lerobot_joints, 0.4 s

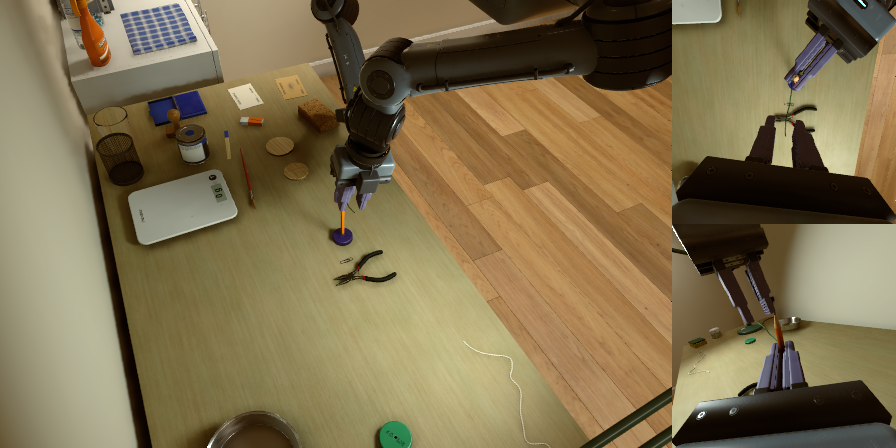R joints 48 6 -111 78 45 -15 -127, 476 218 884, 64 77 0, 77 -64 0, 7. L joints 109 55 -123 107 -59 6 -138, 489 285 936, 11 -17 -98, -98 16 -13, 26. Torso joints 494. Base. Camera 774 869 1611, -26 -61 -75, -92 40 0
{"right_j1.pos": 48.1, "right_j2.pos": 5.9, "right_j3.pos": -110.9, "right_j4.pos": 77.8, "right_j5.pos": 45.4, "right_j6.pos": -14.8, "right_j7.pos": -126.5, "right_grip.pos": 7, "left_j1.pos": 108.8, "left_j2.pos": 54.5, "left_j3.pos": -123.2, "left_j4.pos": 107.3, "left_j5.pos": -58.6, "left_j6.pos": 6.5, "left_j7.pos": -138.4, "left_grip.pos": 28, "t1.pos": 493.8, "forward.pos": 0.0, "left.pos": 0.0, "turn_left.pos": 0.0}

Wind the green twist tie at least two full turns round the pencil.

{"right_j1.pos": 48.1, "right_j2.pos": 5.8, "right_j3.pos": -110.9, "right_j4.pos": 77.8, "right_j5.pos": 45.5, "right_j6.pos": -14.8, "right_j7.pos": -126.6, "right_grip.pos": 7, "left_j1.pos": 105.0, "left_j2.pos": 62.6, "left_j3.pos": -120.9, "left_j4.pos": 102.2, "left_j5.pos": -51.7, "left_j6.pos": 19.8, "left_j7.pos": -142.9, "left_grip.pos": 28, "t1.pos": 493.8, "forward.pos": 0.0, "left.pos": 0.0, "turn_left.pos": 0.0}
